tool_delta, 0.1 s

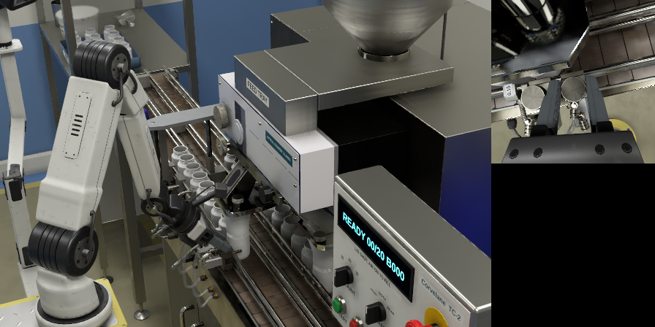R -84 971 1438, 67 71 19, 27 0 -96, 27. Camera 1045, -2 48 88, 100 4 0

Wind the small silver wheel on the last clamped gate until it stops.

R501500501516499484474
